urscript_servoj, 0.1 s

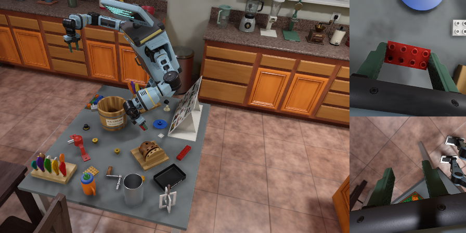R joints 123 44 -86 91 96 -100 120, 541 -257 283, 0 -1 -100, -95 -31 0, 44. L joints 98 86 -97 92 96 -92 16, 300 560 66, -44 -10 -89, -19 98 -1, 63. Torso joints 422. Base. Camera 785 1766 1202, -40 -67 -63, -88 47 7
servoj([2.1526, 0.7628, -1.5008, 1.5897, 1.6775, -1.7467, 2.0985]) # right
rq_move(154) # right
servoj([1.7125, 1.4964, -1.6939, 1.5988, 1.6819, -1.6041, 0.2716]) # left
rq_move(110) # left
set_torso([0.422])
set_base([0.000, 0.000, 0.0000])

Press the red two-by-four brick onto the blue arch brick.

servoj([1.7722, 1.5113, -1.6154, 1.6514, 1.6825, -1.7442, 0.2912]) # left
rq_move(133) # left
set_base([0.000, 0.000, -0.0001])
